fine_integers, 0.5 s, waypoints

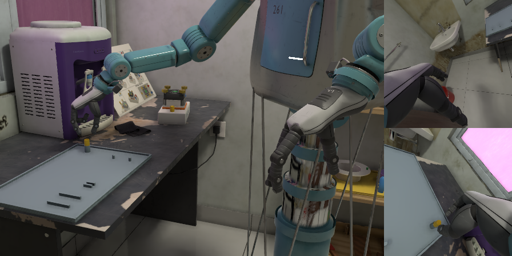R 545 -411 789, -1 0 -100, 96 -28 -1, 16, tips 15 25 124, 15 69 126, 7 44 74. L 350 340 921, 0 0 -100, -100 0 0, 96, tips 15 12 123, 21 -106 124, 4 -106 125. Base. Camera 740 742 1163, -42 -86 -31, -90 43 2
54540,-41087,78880,-25165,-18778,128,1602,1549,2509,12429,1492,6852,12559,661,4370,7449,35037,34011,92100,-22214,22214,2,9600,1518,1196,12311,2121,-10564,12425,411,-10617,12530,0,0,0

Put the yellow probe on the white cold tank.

54555,-41158,75600,-25094,-18896,-26,1612,1559,2540,12423,1513,6848,12571,657,4370,7460,35028,34004,92127,-22213,22215,1,9600,1518,1195,12311,2121,-10562,12426,411,-10615,12531,2,-6,2
